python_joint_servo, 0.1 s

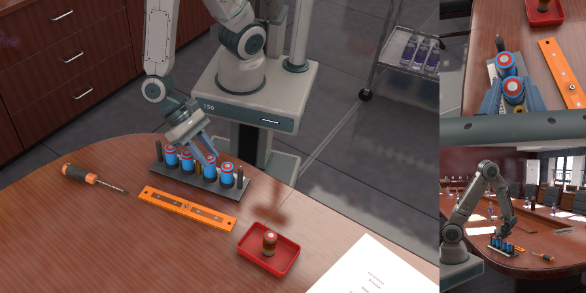R joints 37 26 19 135 63 43 32, 436 34 851, 20 68 -70, 96 -29 0, 31. Torso joints 441. Camera 1170 320 1682, -67 -23 -71, -33 94 0
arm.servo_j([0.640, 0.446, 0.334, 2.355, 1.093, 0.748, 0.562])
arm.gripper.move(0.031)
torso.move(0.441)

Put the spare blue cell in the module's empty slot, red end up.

arm.servo_j([0.641, 0.461, 0.335, 2.355, 1.102, 0.738, 0.544])
arm.gripper.move(0.021)
